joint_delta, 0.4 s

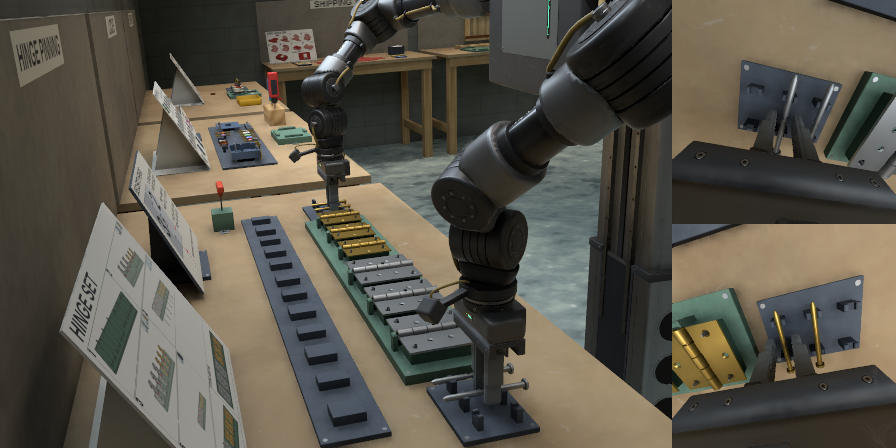R joints 77 63 -120 95 -49 -9 -63, 407 -492 23, 0 0 -100, 6 -100 0, 22. L joints 76 58 -122 114 -51 -23 -37, 354 390 24, 0 0 -100, 6 -100 0, 22. Torso joints 923. Base. Camera 652 1135 514, -14 -94 -31, -98 17 -6

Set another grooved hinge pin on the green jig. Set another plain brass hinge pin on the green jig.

R500500500499500501500478 L500499500499500501500478 B500500500
